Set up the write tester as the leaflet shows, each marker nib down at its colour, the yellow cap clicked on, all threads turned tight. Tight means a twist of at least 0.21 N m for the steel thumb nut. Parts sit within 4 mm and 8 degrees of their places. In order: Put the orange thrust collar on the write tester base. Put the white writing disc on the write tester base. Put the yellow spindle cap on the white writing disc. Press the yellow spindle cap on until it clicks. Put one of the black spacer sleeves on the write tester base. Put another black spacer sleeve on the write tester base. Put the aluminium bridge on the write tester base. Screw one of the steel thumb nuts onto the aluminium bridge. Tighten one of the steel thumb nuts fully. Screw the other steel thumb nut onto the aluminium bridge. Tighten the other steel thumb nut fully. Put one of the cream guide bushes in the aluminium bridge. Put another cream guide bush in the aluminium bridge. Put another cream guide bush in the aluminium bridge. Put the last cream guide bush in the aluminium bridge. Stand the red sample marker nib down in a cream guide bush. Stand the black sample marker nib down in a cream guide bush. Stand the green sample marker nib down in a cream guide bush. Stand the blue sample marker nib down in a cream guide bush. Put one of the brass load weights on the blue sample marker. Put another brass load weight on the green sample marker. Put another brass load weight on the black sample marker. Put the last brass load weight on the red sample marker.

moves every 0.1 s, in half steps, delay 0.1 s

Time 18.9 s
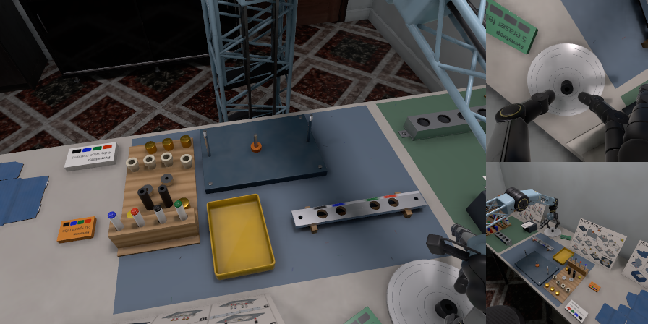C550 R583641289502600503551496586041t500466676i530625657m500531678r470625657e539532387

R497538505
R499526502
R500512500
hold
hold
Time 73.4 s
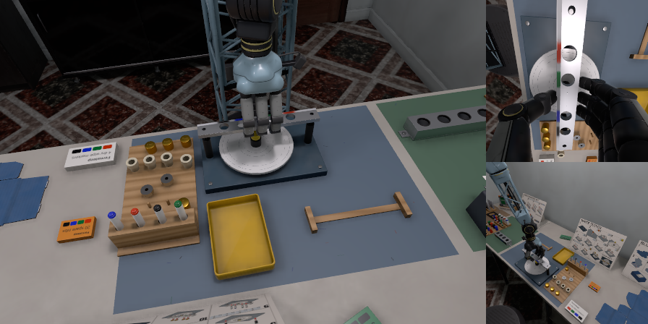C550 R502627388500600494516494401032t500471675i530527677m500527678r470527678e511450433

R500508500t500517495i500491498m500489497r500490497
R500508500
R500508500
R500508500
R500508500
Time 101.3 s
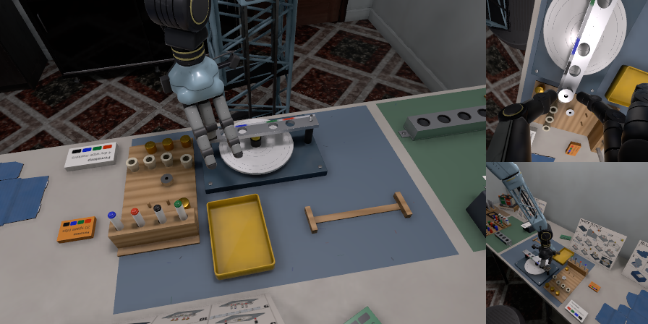C550 R471624383500600499563499422035t500469676i530622659m500528678r470624657e489453433

R501500502501390498500
R501500502501390498500
R500500500499402498500
R500500500498442501500
hold
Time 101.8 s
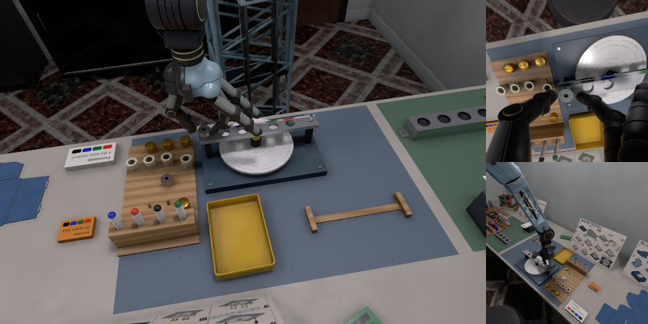C550 R471624383501600500600499508035t500469676i530622659m500528678r470624657e477453437

R502500499500500500500
hold
Rt500503500i500503497m500497500
R501504502t500506500m500495500
R501506502m500495500
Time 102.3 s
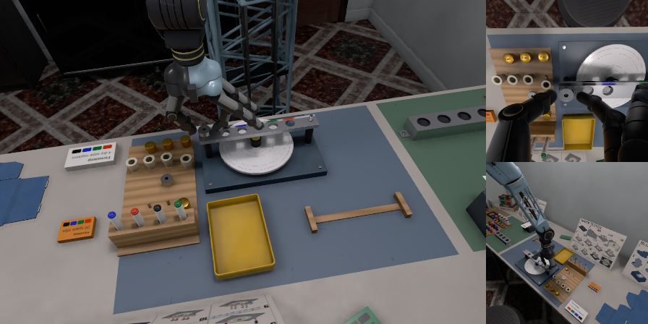C550 R471624383500600499599500510033t500471676i530622660m500527678r470624657e477453437

Rt500502500m500495500
R500502500500510500500t500502499m500498499
R500500500500552500500t500505498i500502498m500494498r500498502
R500500500500592500500t500509497i500498501m500489496r500493506
R500500500500608500500t500511496i500494504m500484494r500493506
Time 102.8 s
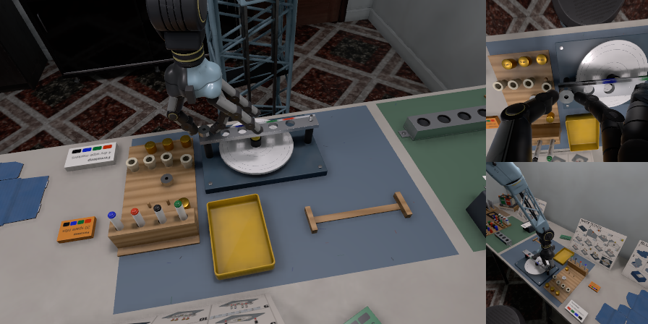C550 R470625383500600499599499484026t500474676i530620661m500522678r470623658e481453435

R500500500500612500500i500493505r500492506
R500500500501612502500t500511497i500496503m500485495r500492506e561502480
R500498500501610502500i500499501r500492506
R500498500501610502500i500501500r500492505
R498500501500610500500r500492505
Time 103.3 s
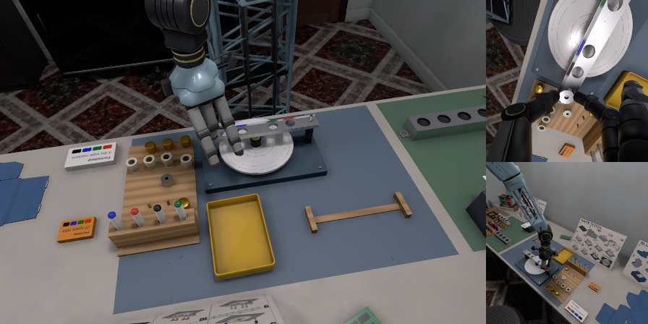C550 R470625383500600499534499406024t500475676i530608670m500522678r470611668e496454430

R498500501500610500500r500492505
R498500501501610502500i500497502r500492505
R498500501501608502500i500496503r500492504e564512477
R501500502501606502500
R499500502501606502500i500499500
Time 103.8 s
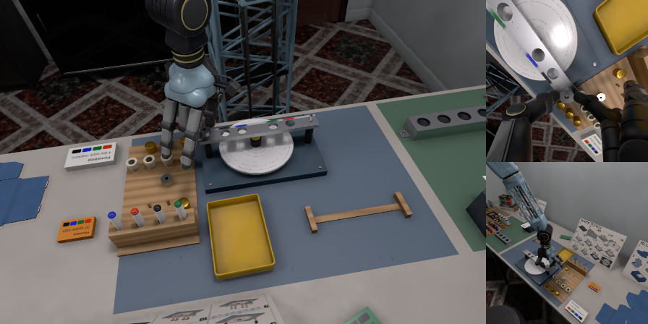C550 R470625383499600500436499424024t500475676i530606672m500522678r470599675e511457425

R499500502500606500500i500502498r500497501
R499498502500604500500
R499500502501600502500i500497502
R501500502501598502500i500494504
R501498502501598502500
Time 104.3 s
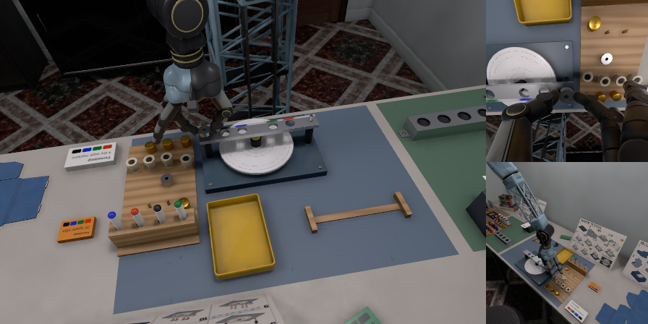C550 R470625383500600501401500512024t500475676i530605672m500522678r470595676e525462421

R501500502500596500500i500499500
R501500502500594500500e551528483
R501500502501592502500
R501500502501592502500i500497501
R501498502500592500500
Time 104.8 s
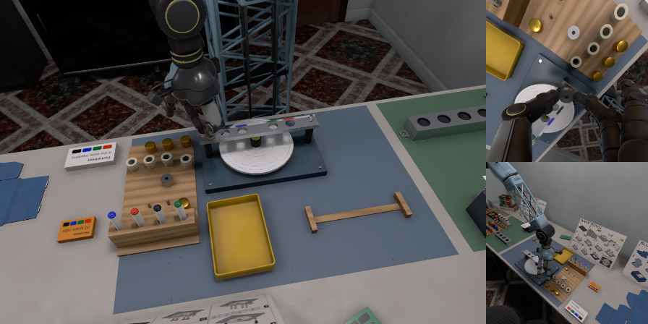C550 R470625383500600501448500586024t500475676i530602673m500522678r470595676e538469416

R501500502500590500500i500495502
R502500501501590502500i500495502
R502500501501588502500e545534489
R502498501500586500500
R502498499500586500500
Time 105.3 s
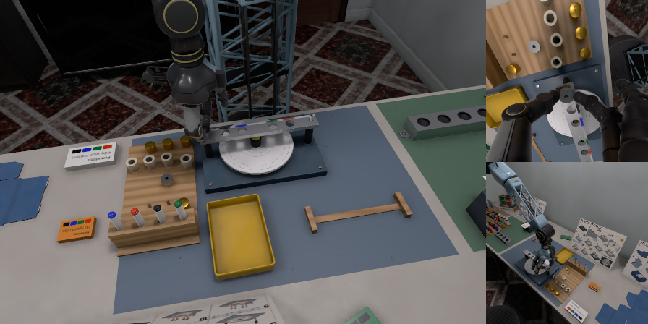C550 R470625383500600500531500595024t500475676i530595676m500522678r470595676e549477414

R500500500500586500500
R502500499500586500500e533532490
R502500499500582500500
R502498499500552500500
R500498500500518500500
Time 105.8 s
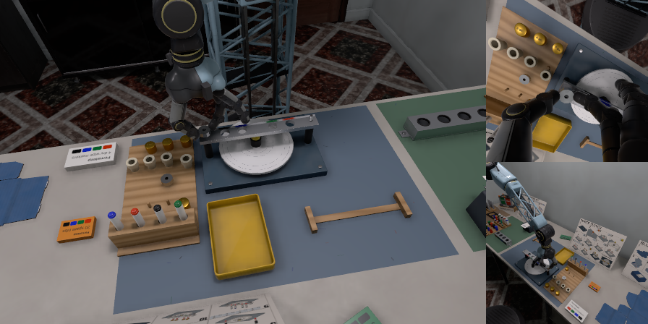C550 R471625383501600500589500546024t500474676i530595676m500522678r470595676e556485412

hold
hold
R500496500t500506498m500492497
R500492500t500501500m500499500
Rt500499500m500501500
R502496501500494500500
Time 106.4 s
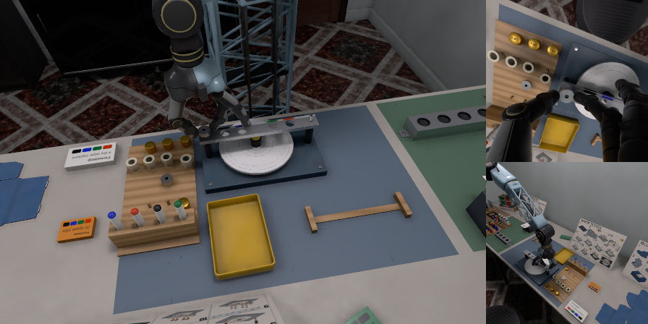C550 R470625383501600499590500543025t500474676i530595676m500523678r470595676e556484412

R501500502500464500500t500499500m500501500
R501500502500432500500t500499500e481480506
R498500501500418500500t500495500m500504500
R500500500500414500500
R500500500500412500500i500502499m500503500r500502499
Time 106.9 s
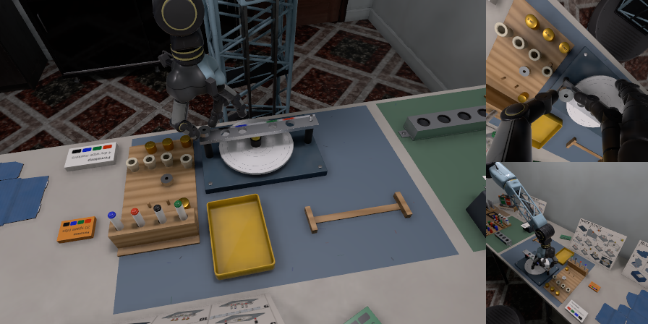C550 R471625383501600500558500582031t500470676i530595676m500525678r470595676e550478414

R498500501502412499500t500499500i500515492m500502500r500515492
R500500500502414499500t500501500i500517491r500517491e469476509
R500500500500412500500i500516490m500501500r500516490
R501498502499410498500i500515489r500515489
R497498503499410498500i500513490r500513490e460472512
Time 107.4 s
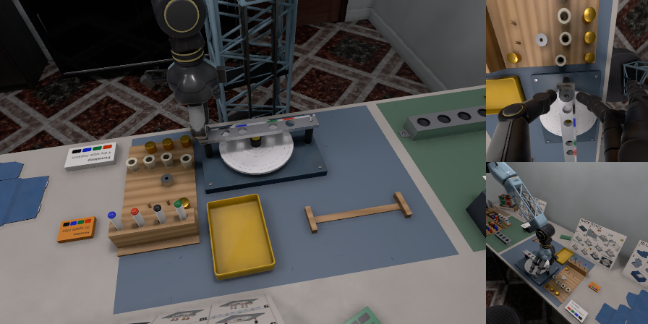C550 R471625383500600501477499597035t500469676i530613666m500528678r470613666e540470417

R498500499500408500500
R500500500500406500500
R500498500499406498500r500502498
R498500501499406498500i500501499
R499500498500404500500
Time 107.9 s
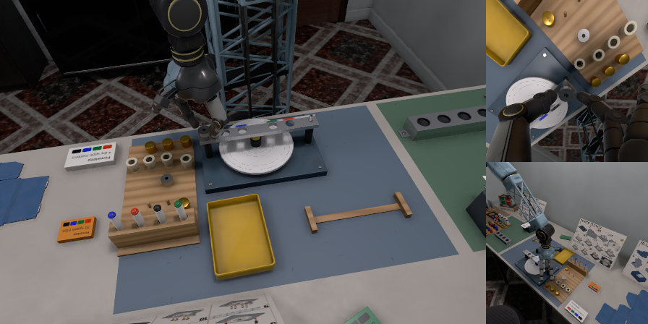C550 R470625383500600501410500543035t500469676i530624658m500528678r470624657e527463420

R502500499500402500500
R500498500500402500500
R498498501500400500500
R500500500501398498500
R502500499501394498500
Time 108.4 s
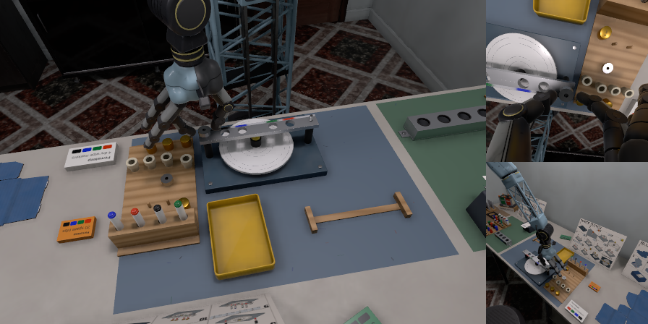C550 R470625383499600500412499452035t500469676i530624657m500528678r470625657e513457425

R500500500499392498500e451486517
R500498500499392498500
R502498499500392500500
R500500500500392500500
R500500500499392498500
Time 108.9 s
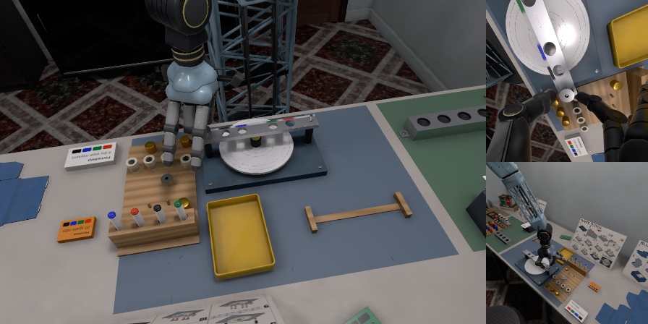C550 R470624383499600500497500400035t500469676i530624657m500528678r470625657e500454429

R500500500499392498500
R500500500499392498500
R502500501500390500500
R502498501500392500500
R501498502499392498500
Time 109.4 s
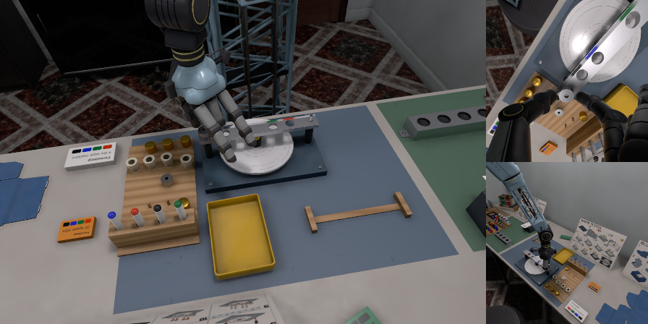C550 R471624383499600499585500447035t500469676i530624657m500528678r470625657e486453434

R500500500501402498500
R498500501500442500500
hold
R502500499500500500500
hold
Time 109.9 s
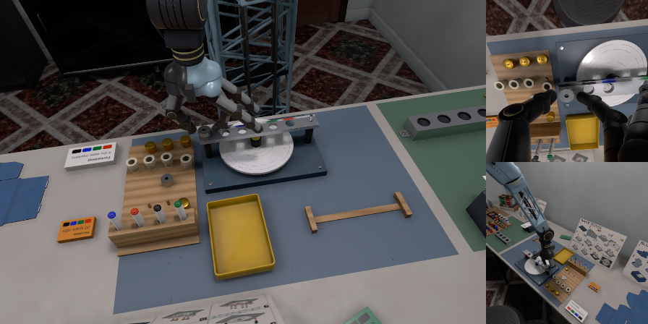C550 R471624383500600499600500502035t500469676i530624657m500528678r470625657e479453437

hold
hold
Rt500501500m500499500
R500504500t500505500m500496500
R500506500t500506500m500495500
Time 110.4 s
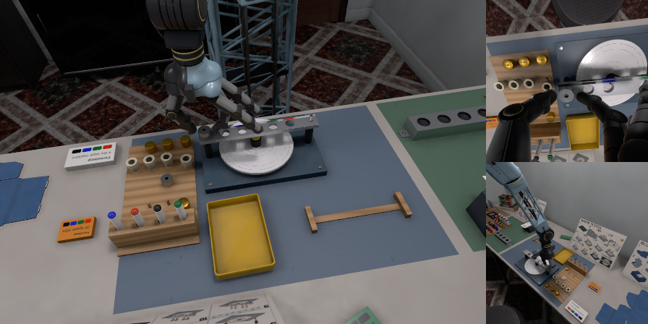C550 R470624383500600499600500501034t500470676i530624657m500527678r470625657e479453436

R502504499t500506500m500495500
R502502499500508500500t500501500m500494500
R500502500500548500500t500504499i500499501m500496499r500499501
R499500498500592500500t500508497i500494505m500491496r500496504e545498484
R499500498500614500500t500512496i500493506m500485494r500493506
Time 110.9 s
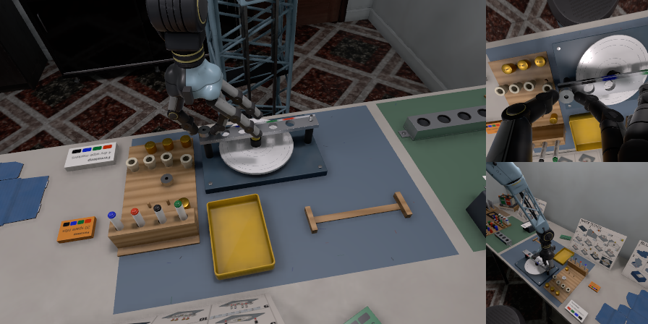C550 R470625383500600499597500476026t500474676i530624657m500523678r470624657e483453434

R500500500500618500500i500492506r500493506
R500498500501616502500i500492506r500492506
R500498500501616502500t500511496i500492506r500492506
R500500500501616502500i500492505r500492506
R500500500501614502500i500492505r500492505
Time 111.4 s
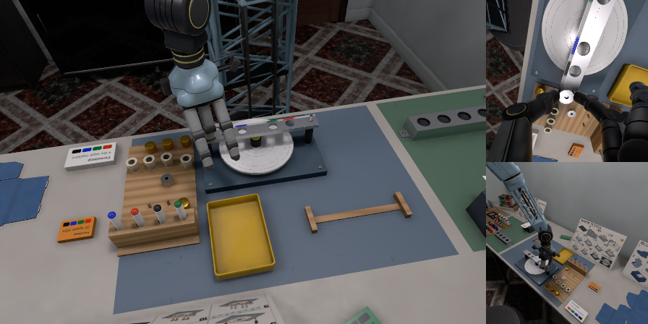C550 R470626383500600499521500402024t500475676i530612667m500522678r470613666e498454429

R500498500501612502500i500492505r500492505
R498498501501612502500i500492505r500492505e561512480
R498498501500608500500i500492504r500492505
R500498500498606501500i500493503r500494503
R498498501501604502500
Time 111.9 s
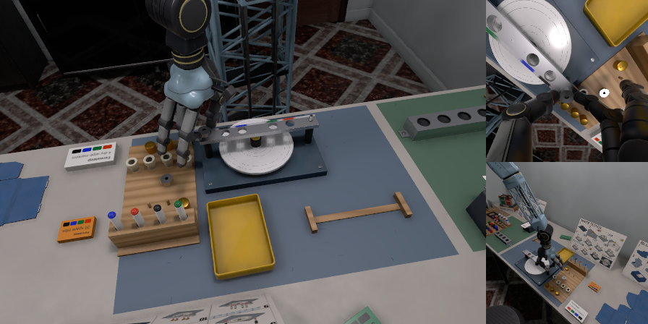C550 R470626383500600500425500434024t500475676i530599674m500522678r470601674e512458424

R500498500501602502500i500496502e563522479
R500498500501600502500r500497501
R501498502501598502500
R501498502500596500500
R500498500500596500500
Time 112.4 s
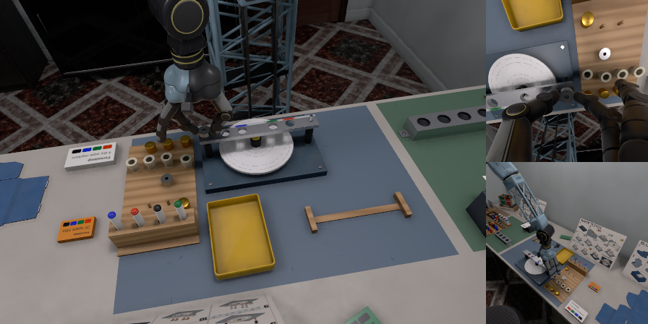C550 R470626383500600501403500524024t500475676i530594676m500522678r470596676e527464420

R500498500501596502500
R501498502501594502500
R501498502501594502500e548530486
R501498502500592500500
R500498500500590500500
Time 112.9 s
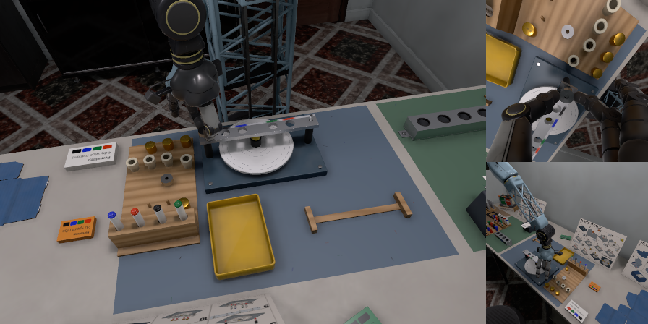C550 R470626383501600501459499591024t500475676i530594677m500522678r470596676e540471416

R500498500501590502500e544530487
R502498501501588502500
R502498501498586501500e539530491
R500498500498586501500
R500498500500586500500
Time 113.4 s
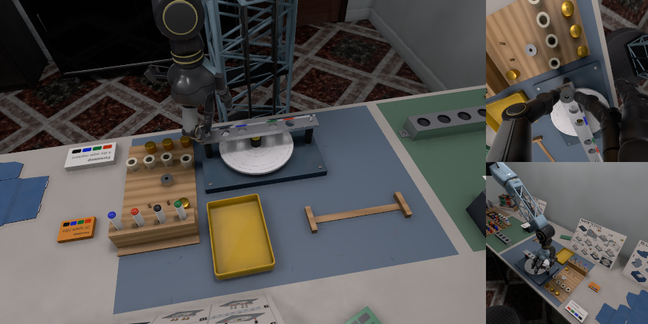C550 R470626383501600500541500591024t500475676i530594677m500522678r470596676e550480413

R502498499500586500500
R500498500500578500500
R502498499500546500500
hold
hold
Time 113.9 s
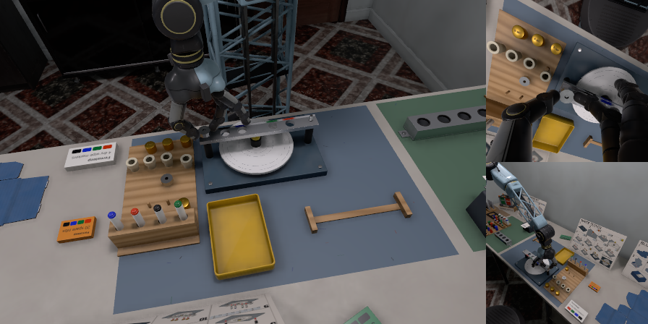C550 R470626383501600499586499551024t500475676i530594677m500522678r470596676e555484411

Rt500510497r500499500
R500494500t500505499m500493498
R500492500500500500500t500499500m500500501r500501500
R500492500m500501500r500501500
R500496500500494500500
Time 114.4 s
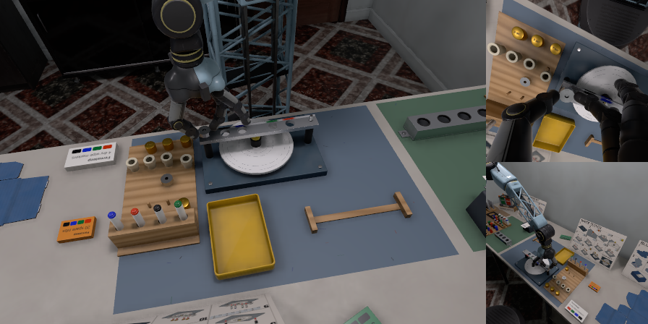C550 R471625383501600499586499551027t500474676i530594677m500524679r470596676e555484412

R500500500500464500500t500499500m500501499e495494504
R501500502500430500500t500498500
R501500502500416500500t500496500m500504500
R498500501500412500500t500496500
R498500501500412500500i500509496r500508496e469474507
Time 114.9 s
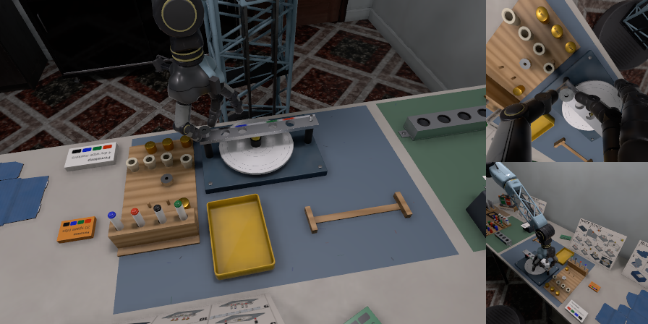C550 R470625383501600500542500591033t500470676i530594677m500527678r470596676e549478414

R500498500500412500500t500499500i500519490r500517490
R500500500500410500500i500519489m500501500r500519489
R498500501500410500500i500515490r500516489
R498500501502410499500i500511491r500512491
R500500500502408499500i500510492r500505496
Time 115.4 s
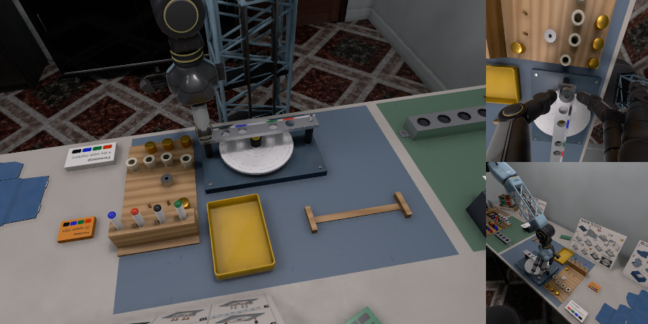C550 R470625383500600501459499591036t500469676i530617663m500528678r470617663e539470416

R500500500499408498500i500507494r500508493e460474514
R500498500499408498500r500504496
R500498500500408500500
R500500500500406500500i500503497r500501499
R500500500499404498500
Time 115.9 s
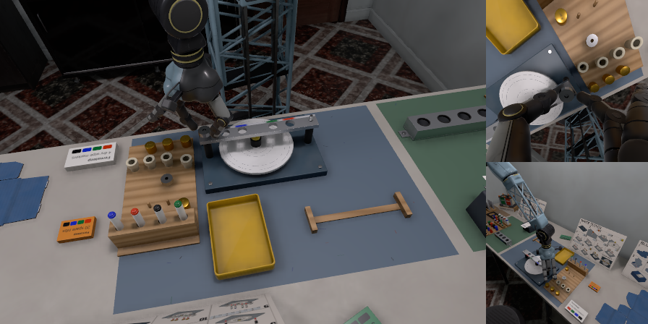C550 R470625383499600501403499525036t500469676i530621660m500528678r470624657e527463420

R500498500499402498500
R498498501500400500500
R500500500500398500500
R500500500499396498500
R499498498499394498500
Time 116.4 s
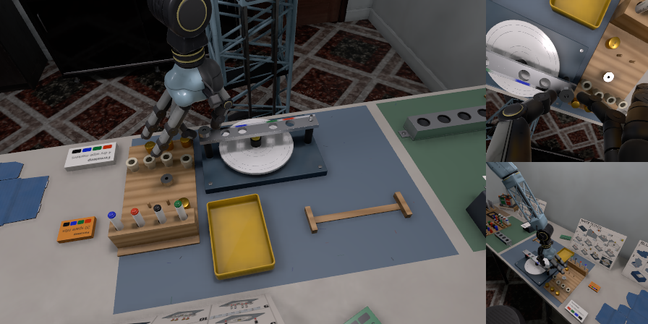C550 R470625383499600500424499435036t500469676i530622659m500528678r470625657e512457425

R500498500502394499500
R502500499500394500500e456490513
R502500499499392498500
R500500500499390498500
R498500501500390500500
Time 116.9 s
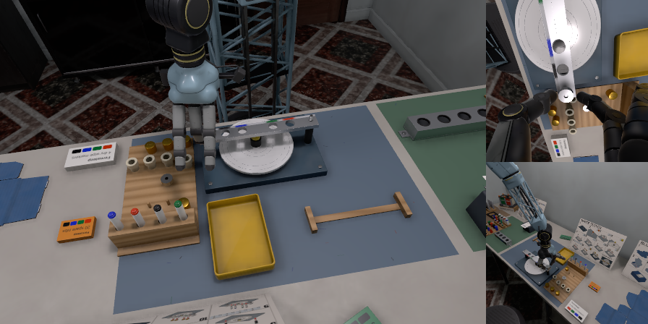C550 R470625382499600499518499402036t500469676i530622659m500528678r470625657e498454429

R501500502500390500500
R502498501501390498500
R500498500501390498500
R500500500499390498500
R501500502499390498500
